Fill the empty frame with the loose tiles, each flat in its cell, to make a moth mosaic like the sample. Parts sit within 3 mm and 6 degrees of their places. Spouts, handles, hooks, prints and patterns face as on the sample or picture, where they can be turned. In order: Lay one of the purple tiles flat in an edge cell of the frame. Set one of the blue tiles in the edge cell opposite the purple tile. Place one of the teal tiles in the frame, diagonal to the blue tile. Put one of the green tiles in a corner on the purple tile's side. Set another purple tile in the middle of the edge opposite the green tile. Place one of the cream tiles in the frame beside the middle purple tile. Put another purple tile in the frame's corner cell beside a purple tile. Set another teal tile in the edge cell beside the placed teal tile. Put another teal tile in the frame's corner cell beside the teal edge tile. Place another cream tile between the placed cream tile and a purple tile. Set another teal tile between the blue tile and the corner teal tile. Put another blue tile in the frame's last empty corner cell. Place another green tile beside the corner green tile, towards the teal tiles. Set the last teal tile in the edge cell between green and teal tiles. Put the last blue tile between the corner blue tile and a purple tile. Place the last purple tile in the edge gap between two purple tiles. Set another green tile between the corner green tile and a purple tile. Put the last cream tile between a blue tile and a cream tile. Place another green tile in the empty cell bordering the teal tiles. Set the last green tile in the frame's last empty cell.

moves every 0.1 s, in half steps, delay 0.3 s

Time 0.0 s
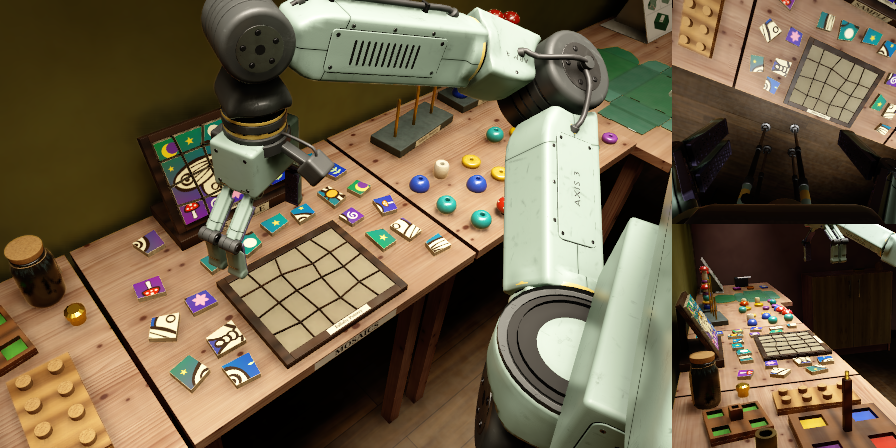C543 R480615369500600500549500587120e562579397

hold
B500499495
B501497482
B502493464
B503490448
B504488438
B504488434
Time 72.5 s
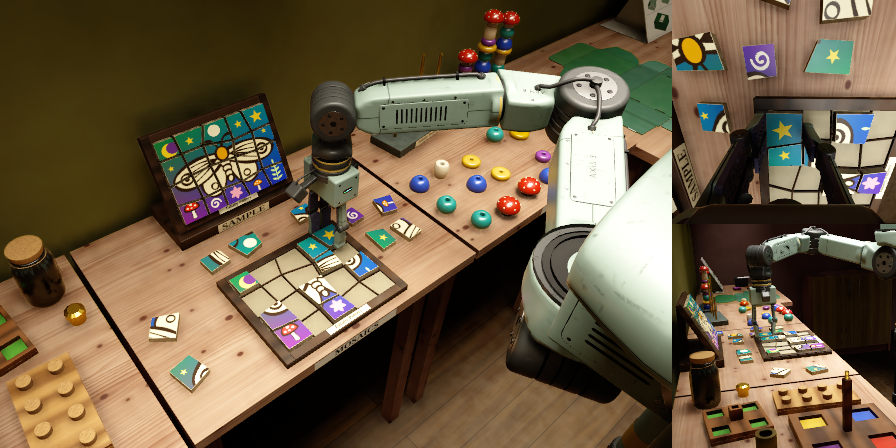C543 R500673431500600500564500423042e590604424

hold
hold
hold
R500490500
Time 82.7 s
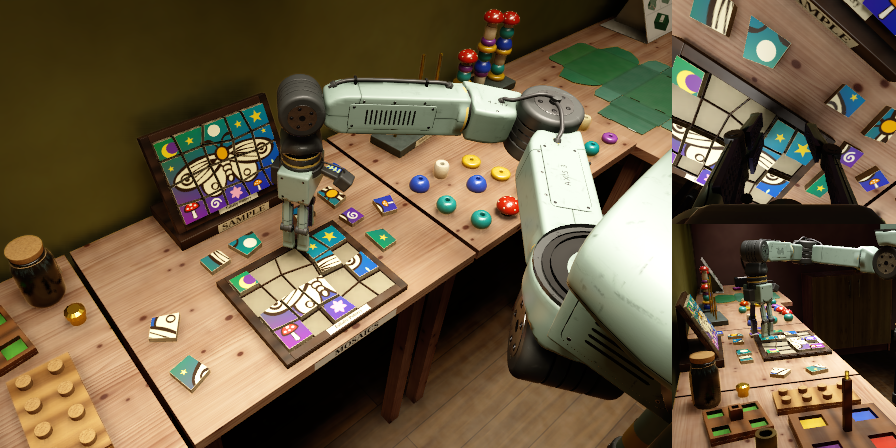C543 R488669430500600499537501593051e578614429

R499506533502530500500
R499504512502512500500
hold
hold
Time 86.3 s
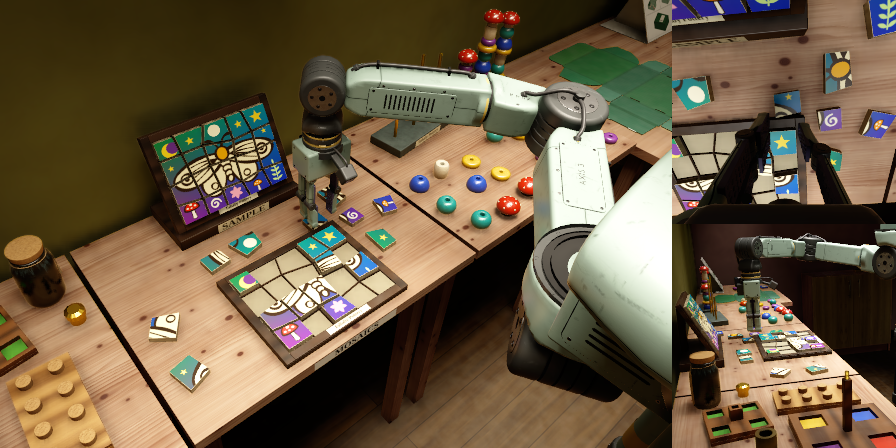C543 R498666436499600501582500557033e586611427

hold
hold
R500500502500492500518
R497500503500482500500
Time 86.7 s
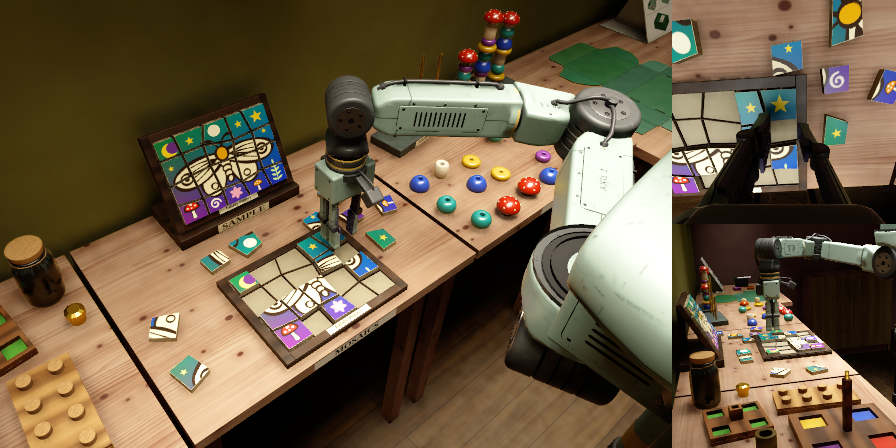C543 R505668426499600501582500558033e596611424

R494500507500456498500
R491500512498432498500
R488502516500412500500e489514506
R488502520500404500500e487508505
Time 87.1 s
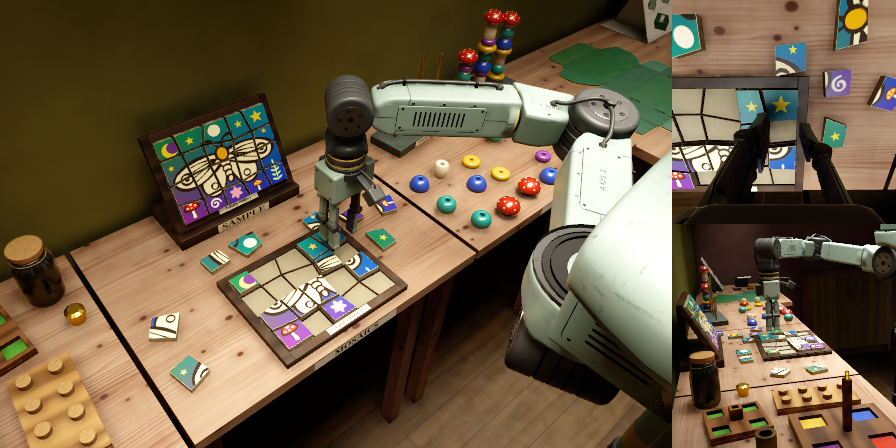C543 R505668427499600500576500565040e596612424

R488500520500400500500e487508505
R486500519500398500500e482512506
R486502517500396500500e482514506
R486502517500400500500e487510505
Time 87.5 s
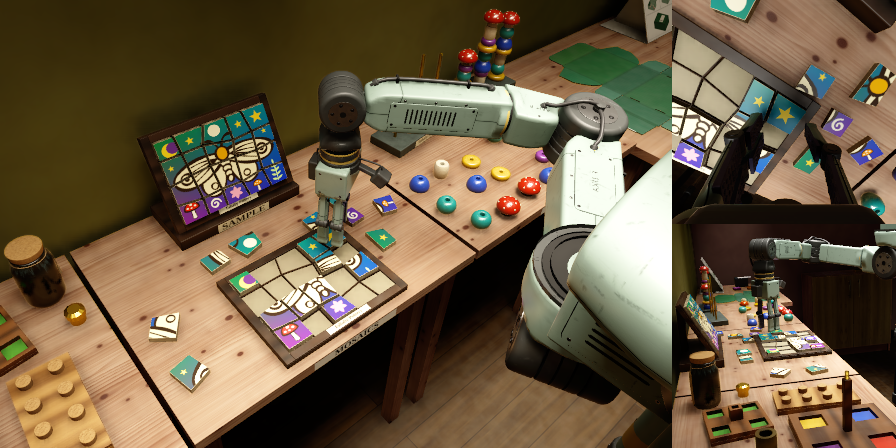C543 R503668430500600500524500597051e593614425

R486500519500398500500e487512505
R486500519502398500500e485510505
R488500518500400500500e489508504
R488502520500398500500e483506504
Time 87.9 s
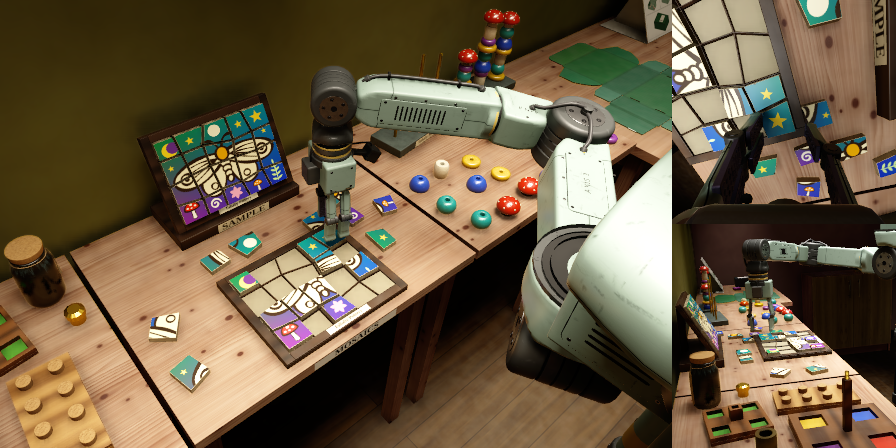C543 R500668434500600500454500589051e590617426

R486500519500396500500e483504504
R486502519502398500500e487504503
R488502518500400500500e487506503
R486506517500398500500e487506503
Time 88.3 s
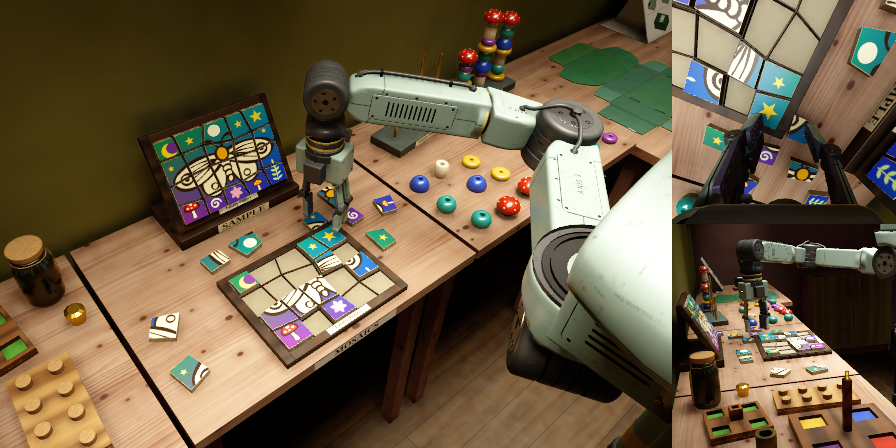C543 R497668438500600500406500535051e586619427

R486508517500404500500
R490510516500418500500
R494508511500442500500
R495506505500468500500
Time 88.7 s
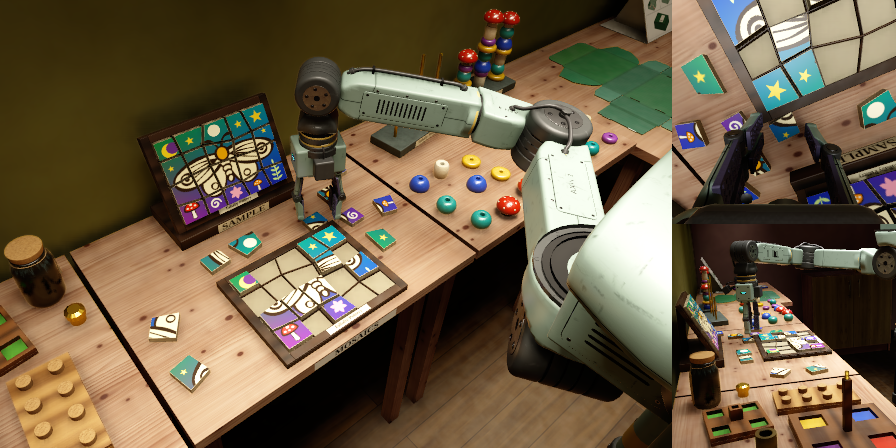C543 R494669442500600500406500466051e583620428

hold
R500502500500496500500
R502500500
hold
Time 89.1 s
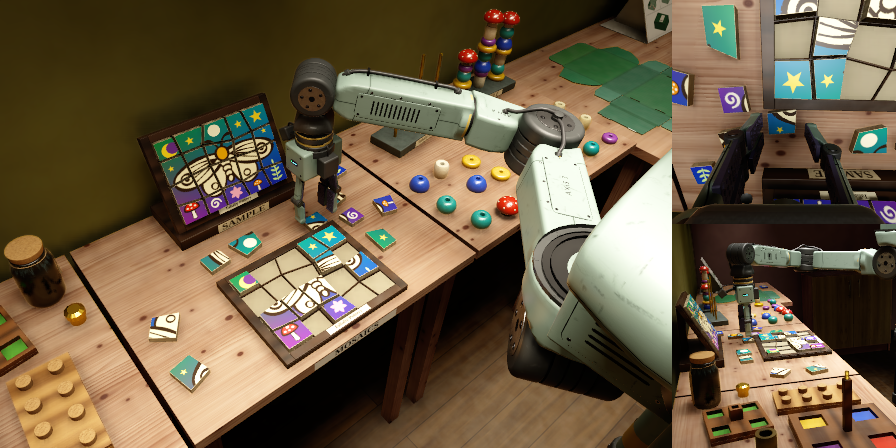C543 R493670444500600500425500434051e581622429

R500500502500500500496
R497508503
R497516505502498502500
R497522503
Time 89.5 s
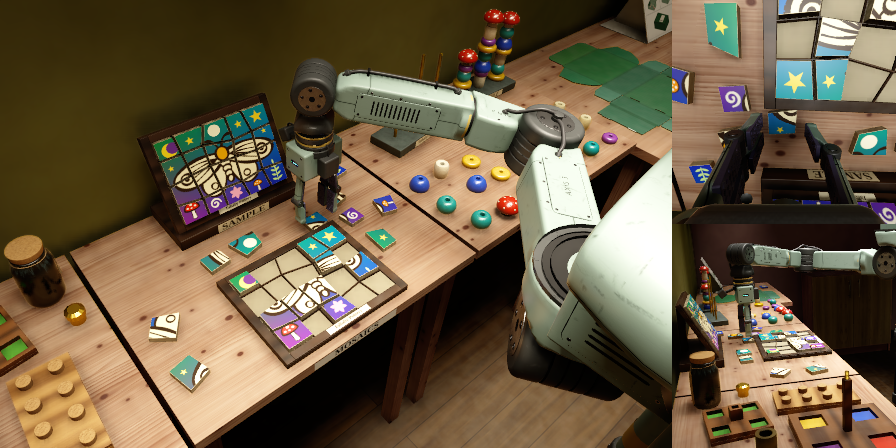C543 R493671444500600500425500434051e581622429

R500522502e500504500
R500516500
R500510500500500500487
R502504500
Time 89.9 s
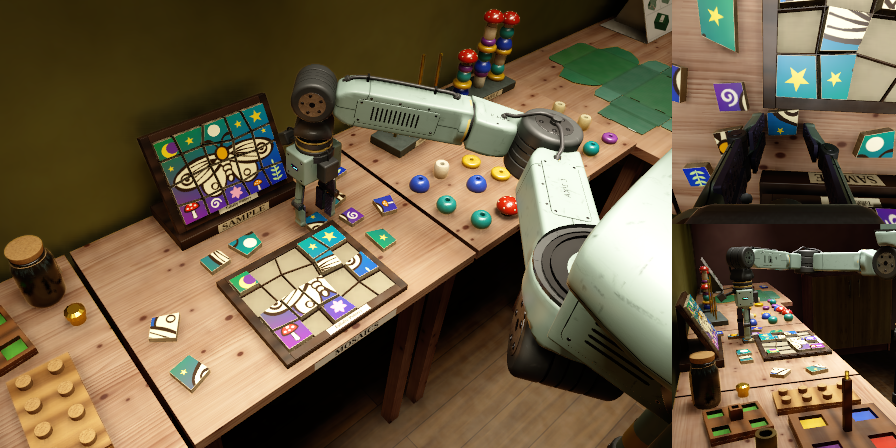C543 R492674445499600500426500433047e581624429

R502502502
hold
hold
R500500500500500500493
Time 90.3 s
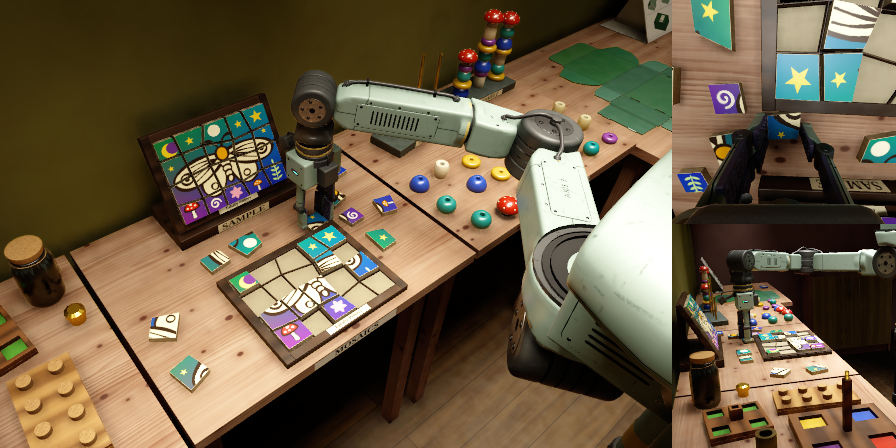C543 R493676445499600500426500433039e581624428

R500500500500500500504
R500498500
R500490500
R502478498
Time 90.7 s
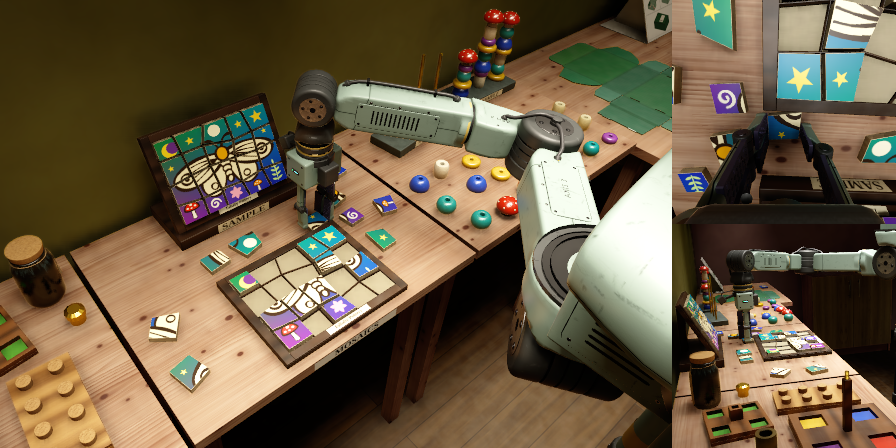C543 R493676445499600500426500433039e581624428

R506466493
R512460480
R530466453498502500500
R546478430498504500500e548488488
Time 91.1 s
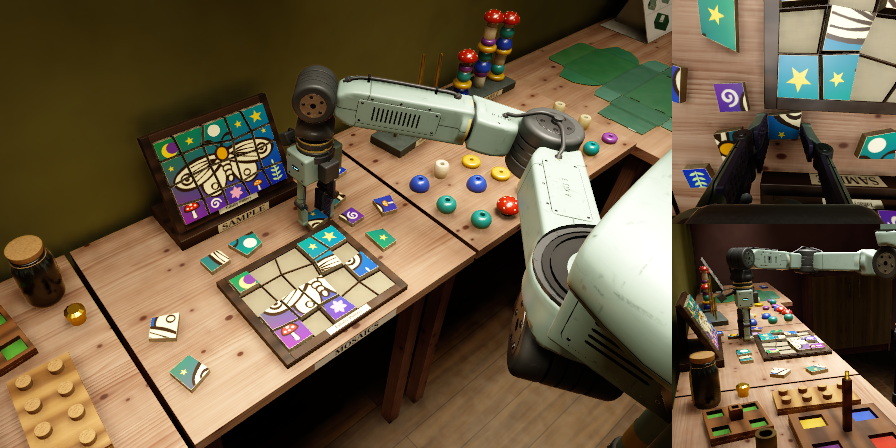C543 R493673445499600500426500433039e581623428

R556494418498506500500e557496483
R554506421498506498500e557506483
R539512443498504500500e539510490
R521510468
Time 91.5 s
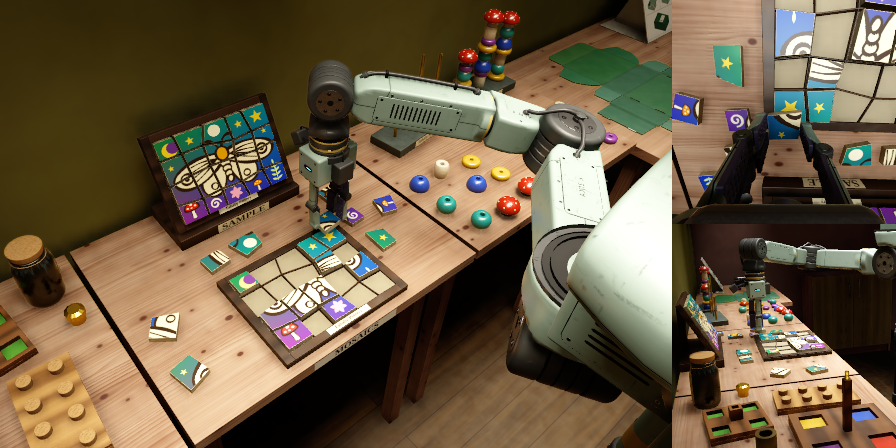C543 R500667434499600501424500435039e588620427

R509508486498502500500
hold
hold
hold
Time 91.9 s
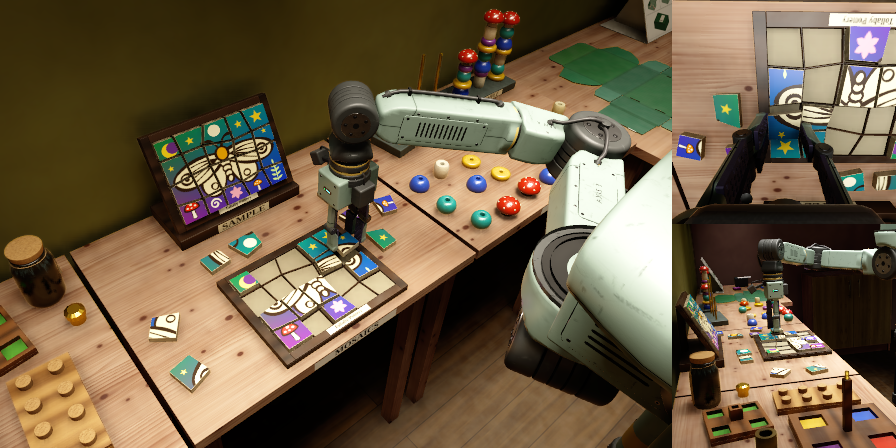C543 R507669424499600500423499436039e596622424

R500506500
R500512502
R500514502
R500512500
R500510500
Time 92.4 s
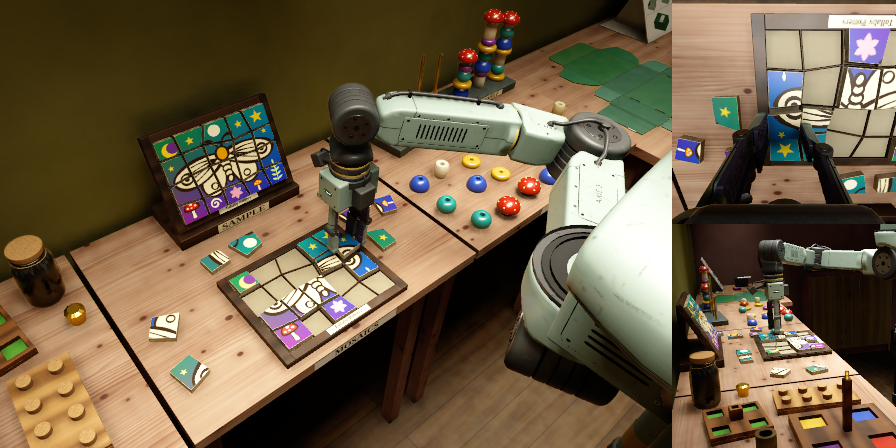C543 R507670424499600500422499437039e597622424

R500506500500500500510
R500502500500500500506
hold
hold
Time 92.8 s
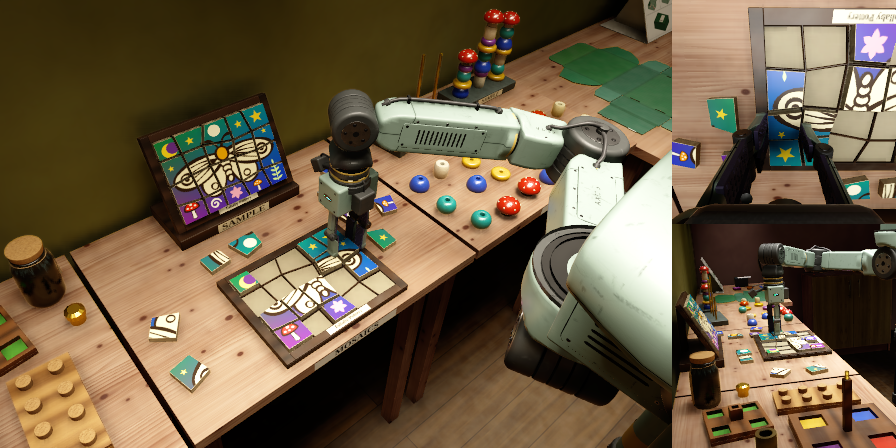C543 R507672424499600500422499437039e597624424

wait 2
R500490500
R500480500500500500507
R499480506500506500500
R499488514500518500500
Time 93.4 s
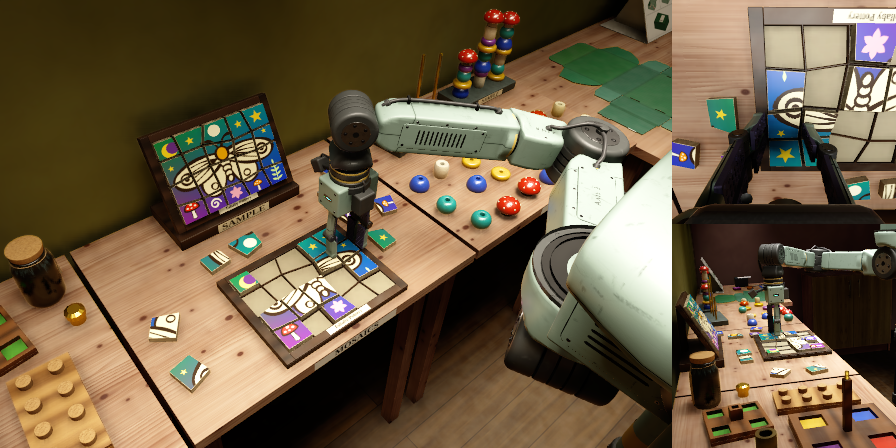C543 R507672424499600500422499437045e597624424

R497494532500544500500e496490501
R495496550500568500500e491486502
R495498562500586500500e493488503
R496500569500596500500e489492504
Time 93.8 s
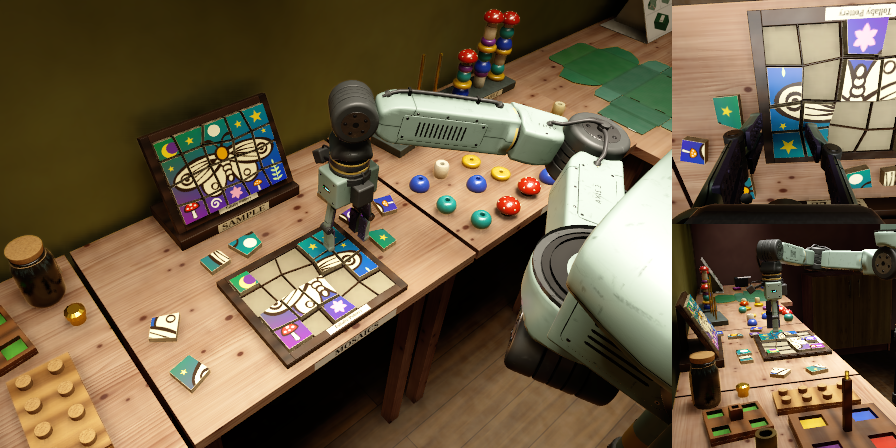C543 R507669426499600500417499444052e596622424

R495500573500600500500e485490505
R495500573500598500500e485490505
R494498574502602500500e480490506
R495498573502600500500e480492506
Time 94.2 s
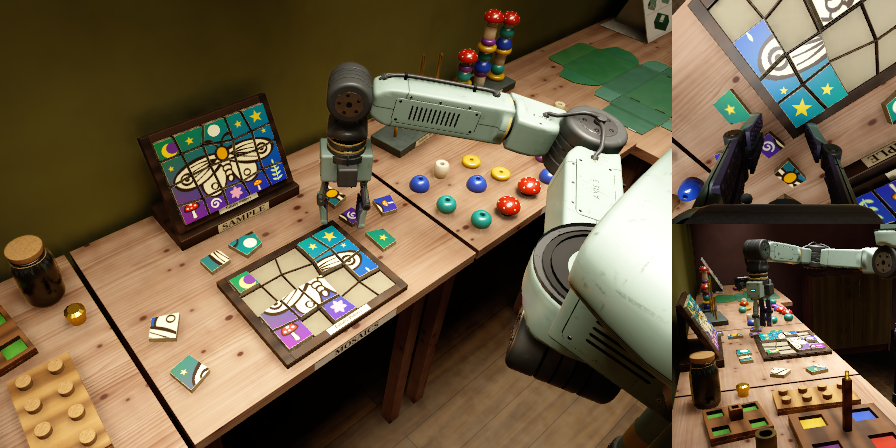C543 R506668439499600500400499502052e595620425

R495500573500600500500e476494507
R495500573500600500500e472496508
R495502573502602500500e467494509
R495502573502600500500e465492509
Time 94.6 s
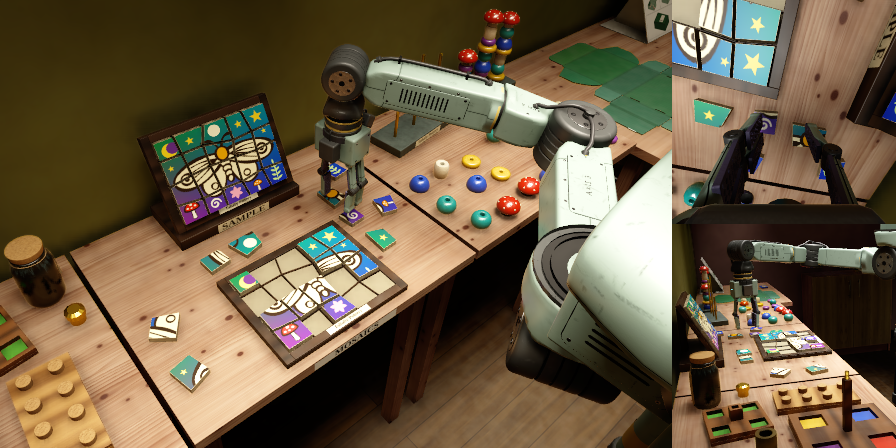C543 R504668454499600500426500567052e591618426

R494502574502602500500e466492507
R495502571502598500500e459498510
R496506567500594500500e457500509
R496510558500580500500e459502508
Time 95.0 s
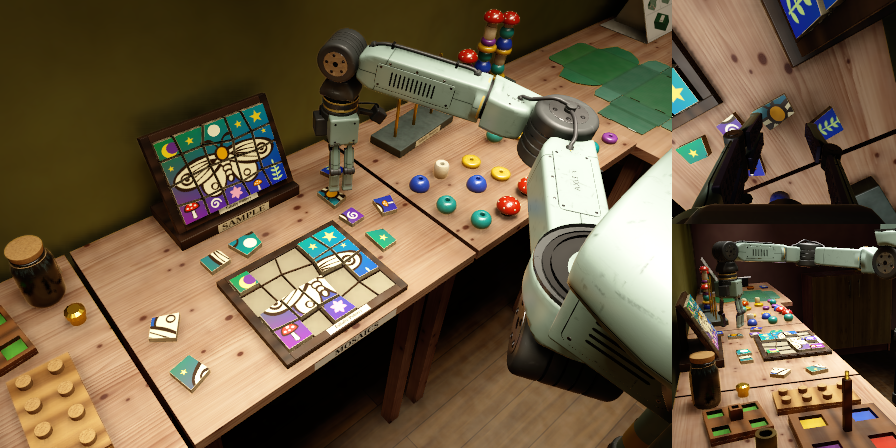C543 R503669469499600500488500599052e584617428

R496510540502556500500e477504503
R497506524502534500500e490502500
hold
hold
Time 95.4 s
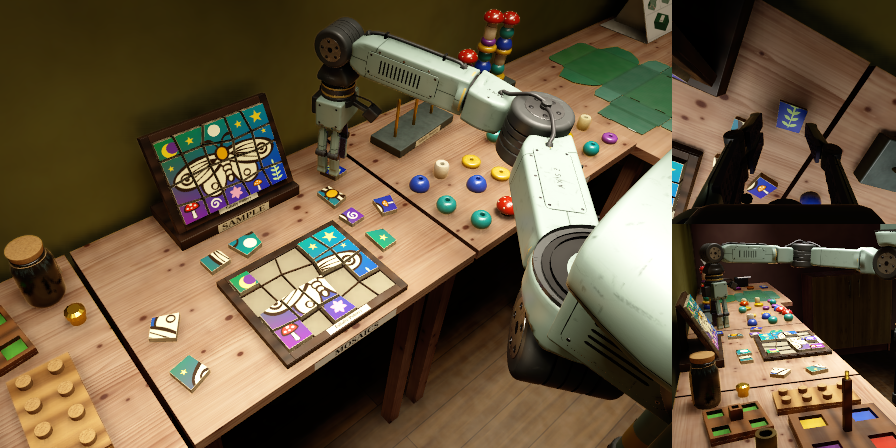C543 R503670482500600499549501587052e576617429

R500500500
hold
R500504500
R500518500
R500530502
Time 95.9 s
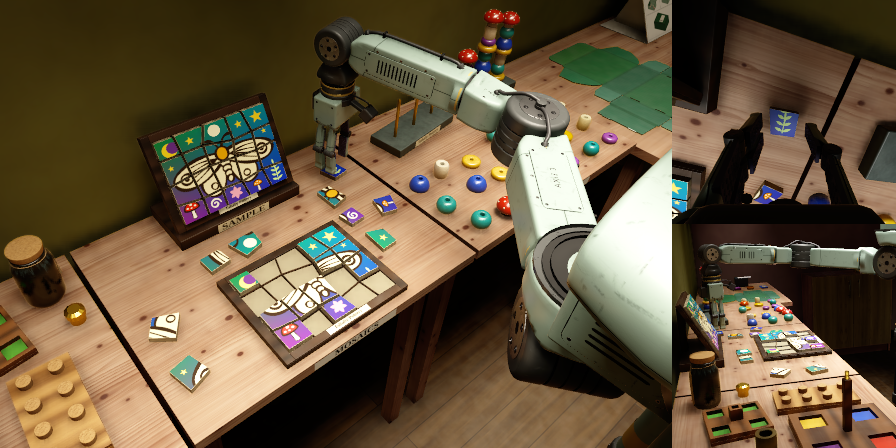C543 R502670484499600500556501583052e574617429

R500530502
R498520500
hold
R500502500
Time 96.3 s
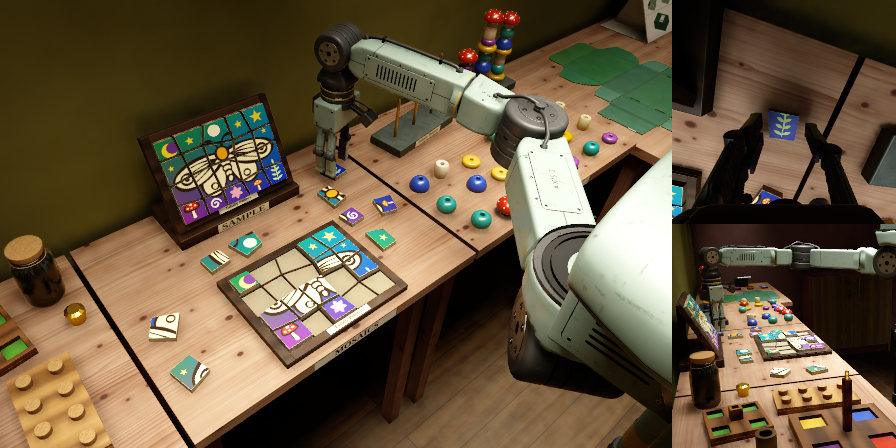C543 R502674484499600500556501583052e574619430

hold
R500500500500500500483
R500500500
hold
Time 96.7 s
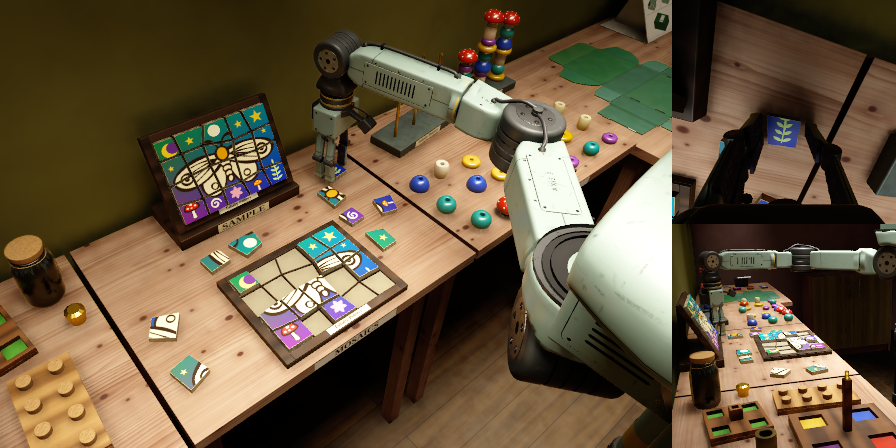C543 R502676484499600500556500583052e574620430

hold
hold
hold
R500500500500500500493
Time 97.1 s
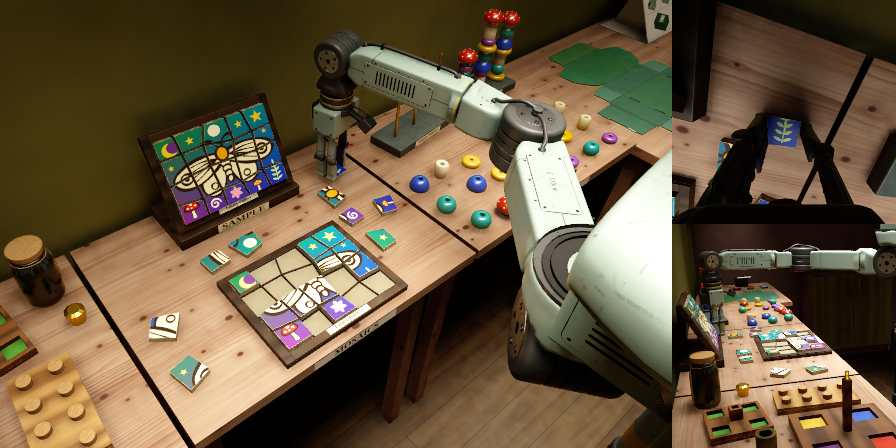C543 R502676484499600500556500583040e574620430

R500500500500500500504
hold
hold
hold
hold
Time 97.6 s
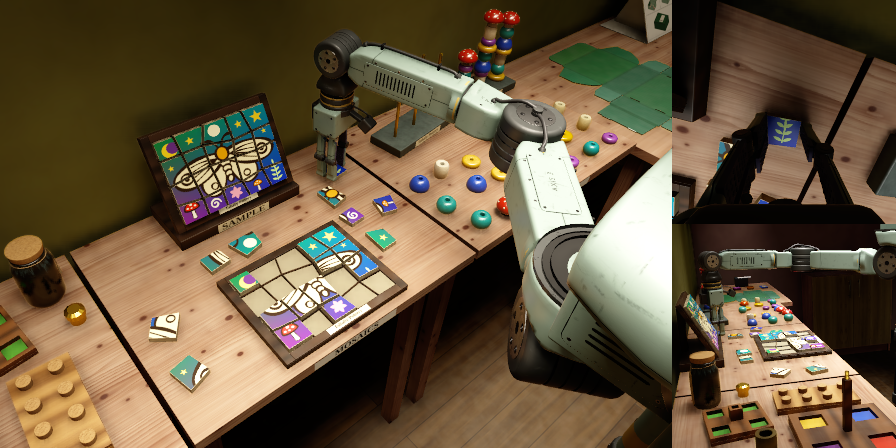C543 R502676484499600500556501583039e574620430

R500490500
R500478498
R502464490
R505458477
R514462446500504500500e542478493
R522472415e562482489
R527484391500506500500e578490482
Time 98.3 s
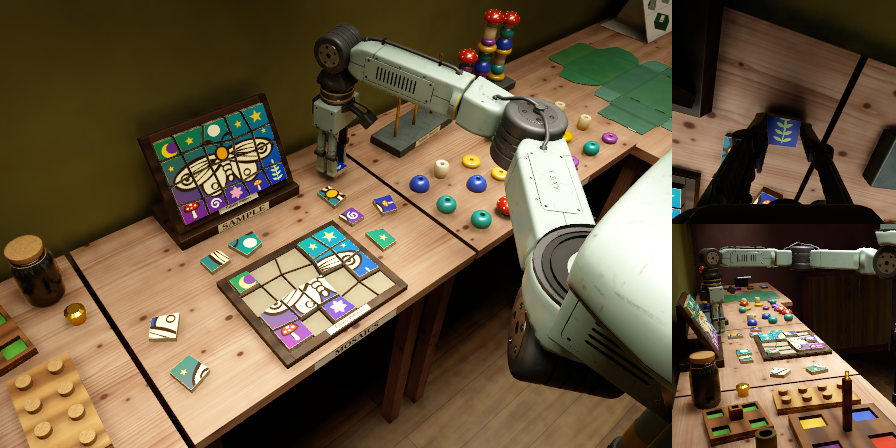C543 R502672483499600500556500583039e575619429

R530492380498508500500e576498479
R531498372498508500500e570502478
R531500374496506499500e560500478
R531502372496506499500e556500477
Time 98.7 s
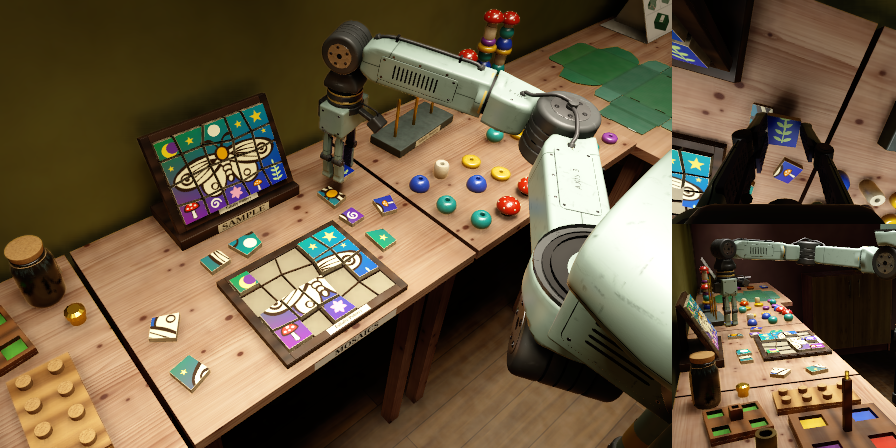C543 R507666465499600502559499581039e591615426

R531500376496508499500e550500478
R529502373498508500500e545502479
R529508375498508500500e541500480
R527512381
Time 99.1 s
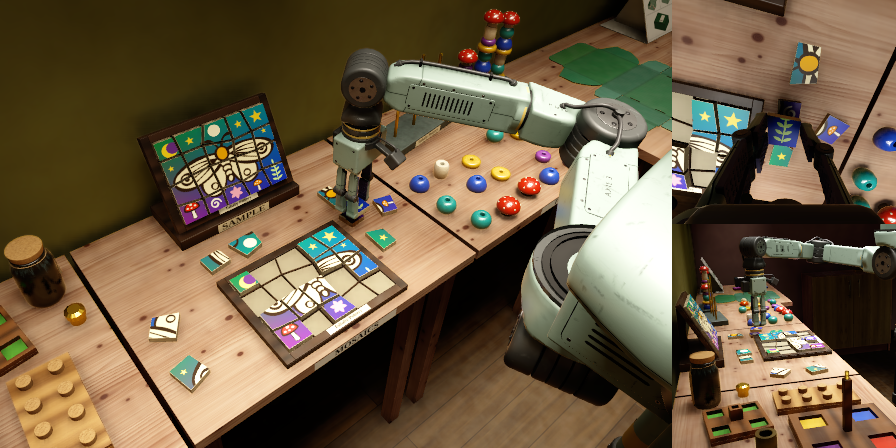C543 R513666442500600501562499578039e600615422

R526514397496506499500
R518514426
R509512457
hold
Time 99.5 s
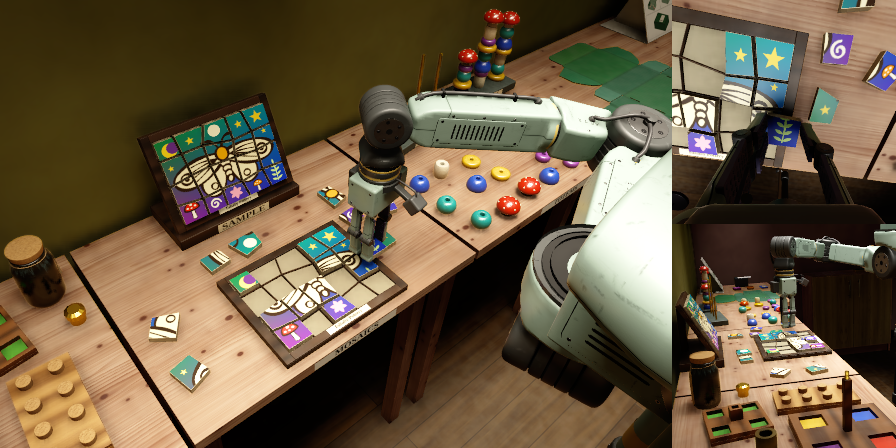C543 R519667417500600502566499575039e609615418

R501502496
hold
R500500500
hold
